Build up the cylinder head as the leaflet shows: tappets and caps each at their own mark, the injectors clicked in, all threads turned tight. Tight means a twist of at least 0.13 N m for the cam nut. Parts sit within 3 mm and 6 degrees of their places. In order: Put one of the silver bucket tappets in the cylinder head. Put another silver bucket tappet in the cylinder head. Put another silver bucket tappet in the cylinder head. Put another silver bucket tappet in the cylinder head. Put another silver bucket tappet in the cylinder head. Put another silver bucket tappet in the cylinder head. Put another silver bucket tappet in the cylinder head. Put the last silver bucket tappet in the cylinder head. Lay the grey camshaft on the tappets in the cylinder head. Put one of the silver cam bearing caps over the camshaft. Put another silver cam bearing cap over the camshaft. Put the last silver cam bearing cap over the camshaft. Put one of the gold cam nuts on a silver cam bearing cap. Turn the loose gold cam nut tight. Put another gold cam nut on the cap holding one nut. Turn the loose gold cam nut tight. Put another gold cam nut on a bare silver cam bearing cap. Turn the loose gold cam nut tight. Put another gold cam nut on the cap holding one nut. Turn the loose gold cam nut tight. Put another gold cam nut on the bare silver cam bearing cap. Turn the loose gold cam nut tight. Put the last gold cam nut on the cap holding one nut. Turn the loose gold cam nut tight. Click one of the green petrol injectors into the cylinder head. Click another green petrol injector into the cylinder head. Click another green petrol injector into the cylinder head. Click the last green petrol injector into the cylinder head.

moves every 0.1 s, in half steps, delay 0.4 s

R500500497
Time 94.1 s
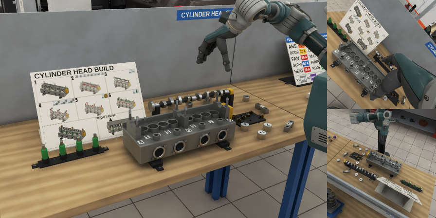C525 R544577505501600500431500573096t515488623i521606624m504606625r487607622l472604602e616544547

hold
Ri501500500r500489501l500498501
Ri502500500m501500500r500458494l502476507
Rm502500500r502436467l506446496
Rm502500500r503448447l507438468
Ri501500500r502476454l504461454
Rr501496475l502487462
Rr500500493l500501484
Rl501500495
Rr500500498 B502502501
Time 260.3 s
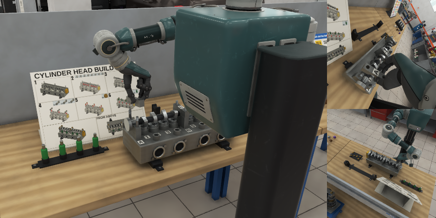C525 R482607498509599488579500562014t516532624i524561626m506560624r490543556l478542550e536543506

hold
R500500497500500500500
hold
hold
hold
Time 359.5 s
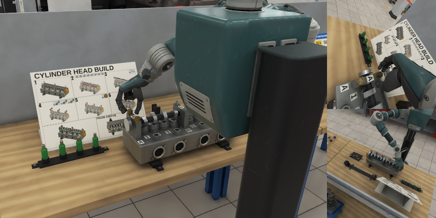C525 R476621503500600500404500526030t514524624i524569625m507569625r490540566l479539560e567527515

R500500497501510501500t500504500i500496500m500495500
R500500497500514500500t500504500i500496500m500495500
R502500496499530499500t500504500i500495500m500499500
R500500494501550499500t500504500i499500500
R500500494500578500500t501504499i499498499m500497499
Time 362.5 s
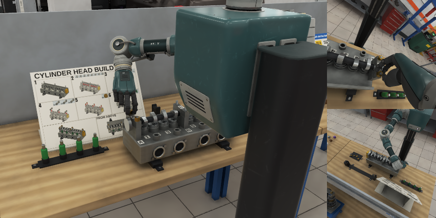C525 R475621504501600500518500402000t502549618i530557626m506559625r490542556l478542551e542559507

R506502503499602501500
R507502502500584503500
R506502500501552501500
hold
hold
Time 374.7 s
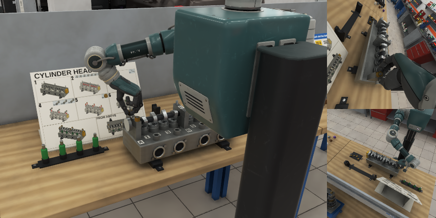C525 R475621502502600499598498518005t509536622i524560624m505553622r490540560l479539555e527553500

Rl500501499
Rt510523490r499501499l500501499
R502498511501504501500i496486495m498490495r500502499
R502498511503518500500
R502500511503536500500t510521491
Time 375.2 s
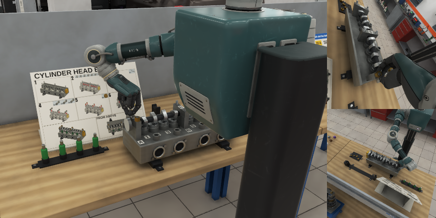C525 R475621501502600499597498476000t508541621i525558625m507551623r490541557l479541552e527557498

R502500511503556500500
R502500511501570501500m499489494e517502512
R503500509500570500500i497486494e522494515
R503500509500560500500e519486518
R500502506501536501500t514515494
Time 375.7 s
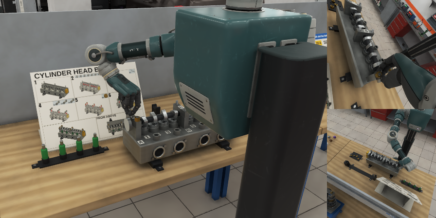C525 R475621502502600499592498461000t506546620i524558625m506552623r490543556l478542551e527557498

R500502506501516501500
hold
hold
R500502506t514510496i498491496m505486493r500500501
Rt512497502i499500499m505495497r500499502l501498502
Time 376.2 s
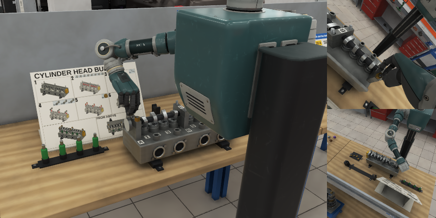C525 R476621502502600499566498425000t503550618i523555624m500555625r490543556l478542551e531556501

R500500506t510481506i501510501m504508500r500498505l501498505
R501498507t508475506i501513501m500512499r500498509l501498508
R503488509t510471507i500512501l500499506
R505478509t513470506i500506500
R503466500t510485502l500500502e504472507
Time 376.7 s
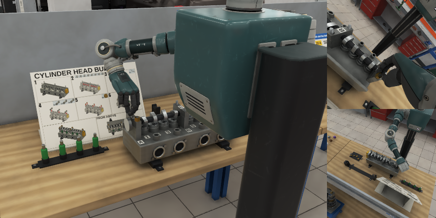C525 R475621502502600498565498424000t505550618i524557624m506557626r490542557l479540552e531556502

R502456493t502499500i500499500l500500501e504462507
R502460493t498506500e500466506
R500472494
R500486497
hold
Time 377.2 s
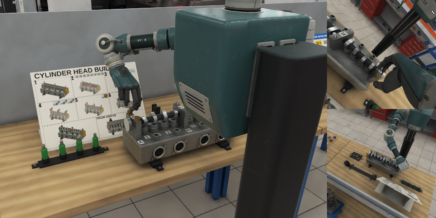C525 R476615504502600499565498424036t518518625i524569625m506568625r490541565l479539559e532553503

hold
hold
R499500496 B500498500
B500490500
B500479500
B500467500
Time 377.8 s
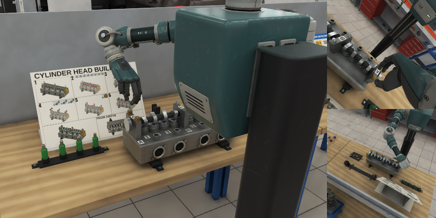C525 R476611504502600499565498424029t516524625i524569625m506568625r490541566l478539560e533548504

B500458500
B500450500
B499446500
B499445500
B499448500
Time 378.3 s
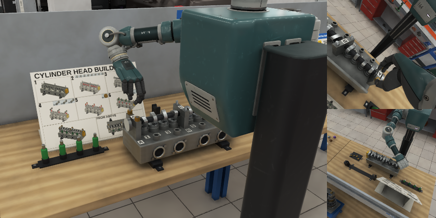C525 R481611506502600499565498424029t516524625i524569625m506568625r490541566l478539560e538548507

B500452500
B500458500
B500467501
B500477501
B500489500
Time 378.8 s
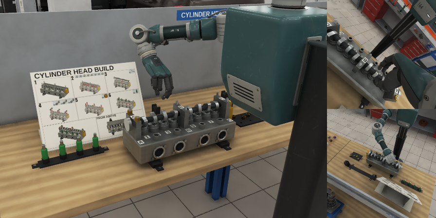C525 R505611519502600499565498424029t516524625i524569625m506568625r490541566l478539560e562548520

hold
hold
hold
hold
hold
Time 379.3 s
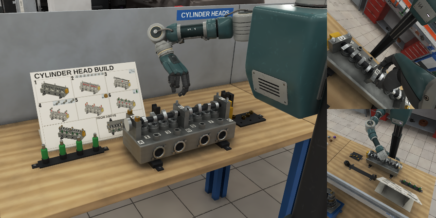C525 R519611527502600499565498424029t516524625i524569625m506568625r490541566l478539560e575548527

hold
hold
hold
R504486499
R510474505500498500500e503478506
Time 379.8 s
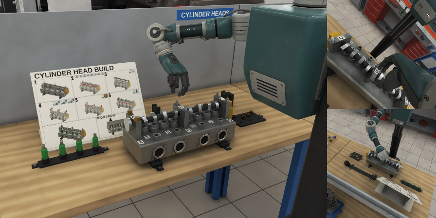C525 R518611527502600499565498424029t516524625i524569625m506568625r490541566l478539560e575548527

R532476520500488500500e518468513
R554490537500474500500e531470518
R568502546501452501500e532466520
R569508551503434500500e531466515
R566508548501422499500e532472514
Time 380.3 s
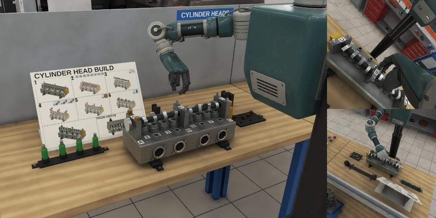C525 R519608527502600499565498424029t516524625i524569625m506568625r490541566l478539560e576546528

R564510545501418499500e539476516
R562510543501418499500e543462514
R564508545503418500500e549454514
R564508545500418500500e556454513
R564510545500418500500e567464514
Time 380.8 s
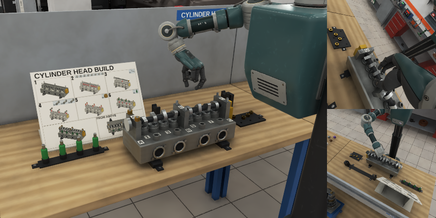C525 R534608539501600500591499459029t516524625i524569625m506568625r490541566l478539560e585537533

R564510545501418499500e583482516
R562510543501418499500
R562508543500418500500
R562508546501418501500
R564508545503418500500e627508496
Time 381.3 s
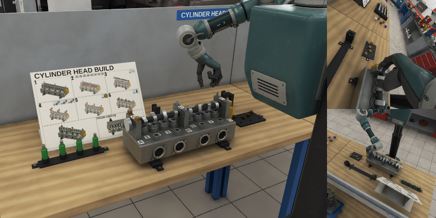C525 R551611551500600501595499530029t516524625i524569625m506568625r490541566l478539560e599527536

R564508545503418500500e646534487
R564512545501420499500e642538477
R562516546501420499500e634536465
R557528543503418500500e626540456
R551542540501418501500e608546454
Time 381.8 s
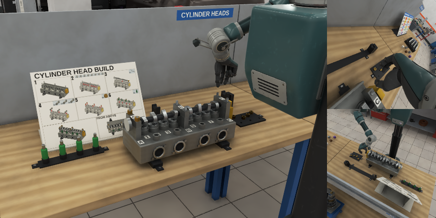C525 R567614563500600501552500585029t516524625i524569625m506568625r490541566l478539560e626524538

R547560536501424501500e576544462
R539578530503434500500
R523588519501458501500
R510588510500480500500
R501576501e490550504
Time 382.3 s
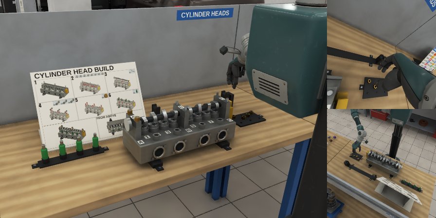C525 R582620574500600500483500599029t516524625i524569625m506568625r490541566l478539560e658534529

R499560499e493546501
R503542497e494534500
R500526497e491516503
R499512499e496506501
Re494504503
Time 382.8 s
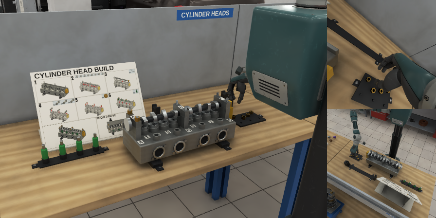C525 R587641578500600500451500587029t516524625i524569625m506568625r490541566l478539560e661544528

hold
hold
hold
hold
hold
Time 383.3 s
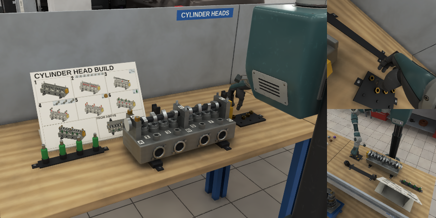C525 R588647578500600500452500588029t516524625i524569625m506568625r490541566l478539560e660549528

hold
R499496496
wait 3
R499506496500510500500
R500514494500520500500
R500518492500530500500
R500516492500534500500
R499514493500534500500
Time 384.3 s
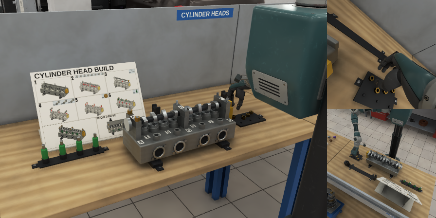C525 R588647578500600500452500588029t516524625i524569625m506568625r490541566l478539560e660549528

R500516494500534500500
R500516494500536500500
R500518494500536500500
R499522496500528500500
R500526494500518500500
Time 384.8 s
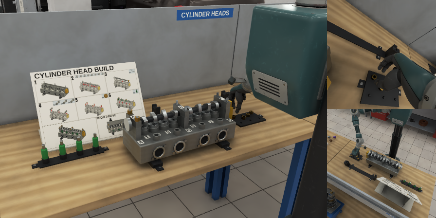C525 R588651577500600500474500597029t516524625i524569625m506568625r490541566l478539560e657553528

R499522496
R500518497
hold
R500504497
hold
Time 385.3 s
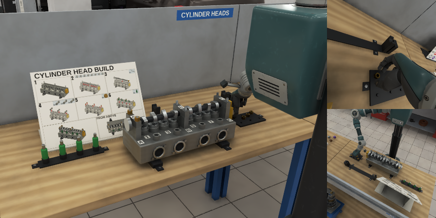C525 R588656577500600500500500600029t516524625i524569625m506568625r490541566l478539560e652559530

hold
Rt499500499
hold
Rt499505500i500495500m500496501
Rt500504500
Ri500495500m500496500
Rt500505500i500495500m500494500
Ri500495500
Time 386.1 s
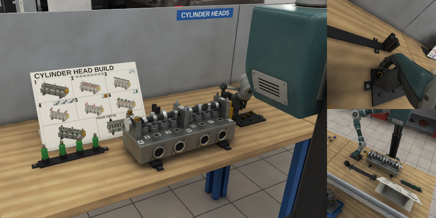C525 R588659577500600500501500600028t515525624i524569625m506568625r490541566l478539560e651560530

Rt500504500i500495500m500495500
Rt500505500i500495500m500495500
Rt500500499i499500500m500495500
Rm500495500
Rt500499499m500494499
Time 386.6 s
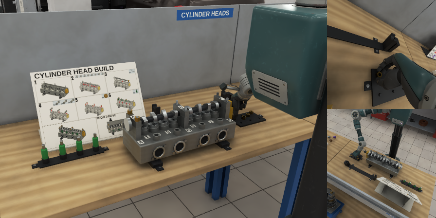C525 R588659576500600500501500600015t515531624i524561625m506561626r490541566l478539560e651560530

Rt500502500i500497499m500499499
Rt501508499i500495499m500499499l500500499
R499498496t501512497i500493498m500499498r500500497l501500497
Rt501510498i499495499m500498499
R499492499i499494498m500497499r500500497l501501497
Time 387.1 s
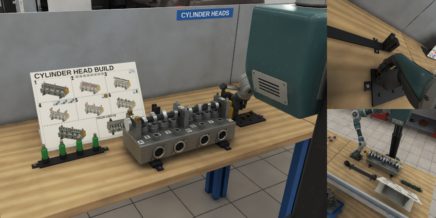C525 R588659577500600500501500600012t515530624i523560626m506554626r490541566l478539560e651560530

R499482499t502508498i498493498r500500497l501501497
R499466496e506480503
R497450494t502509498r500500497l500500498
R495436488500496500500t502509497r500500497l500500498
R492426480500486500500t502510497l500500498
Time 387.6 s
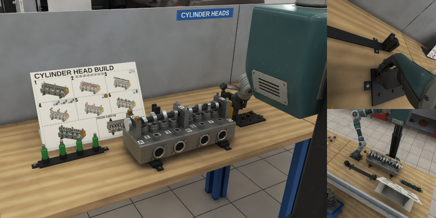C525 R588658576500600500501500600008t514533624i524559626m506554625r490541562l479539556e652560530

R487428468500474500500r500501497l500501498
R483436461501466499500i499492497m500497498
R479448457501462499500t502511497m500496498l500501499
R477454455500460500500r499501499l500501499
R479458454500458500500
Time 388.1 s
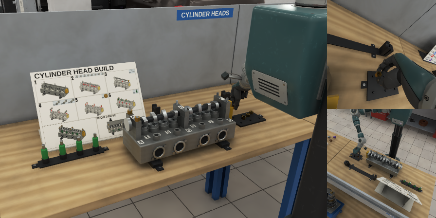C525 R587644574500600500495500600008t515533624i524559626m506554625r490541558l479540553e656553529

R478458453500458500500t502512496i498492497r499501499
R478458453500460500500r500501499
R476456451500460500500
R476456451500460500500
R478456453500458500500e516474491
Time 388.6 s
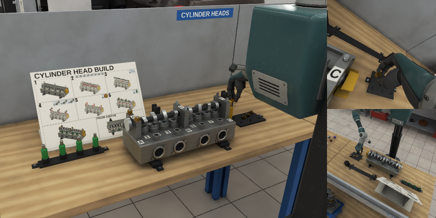C525 R582632565500600500465500594008t515533624i524559626m506553625r490542556l478541551e664547525

R478458453500458500500
R478458453500460500500
R478456450500460500500
R476454448500460500500
R476460448500468500500
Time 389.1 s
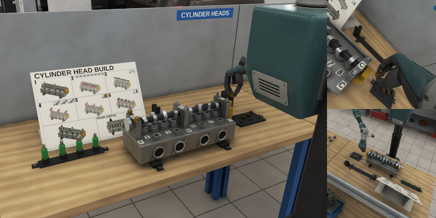C525 R577622553500600500434500575008t515534624i524559626m506553625r490543556l478542551e669542523

R478472453500478500500
R481490463
R488506478500496500500
R496512490
R499508496
